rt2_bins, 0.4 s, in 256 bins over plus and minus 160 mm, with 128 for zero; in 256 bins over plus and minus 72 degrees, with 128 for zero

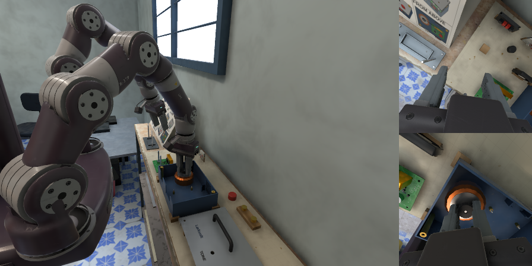R 401 60 921, 0 0 -100, 70 -71 0, 25. L 368 329 1008, 28 14 -95, 42 -91 -1, 61. Base. Camera 196 -556 1336, 36 85 -38, 93 -37 5

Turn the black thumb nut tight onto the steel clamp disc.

0 128 128 128 128 128 42 199 128 128 128 128 128 128 91 128 128 128
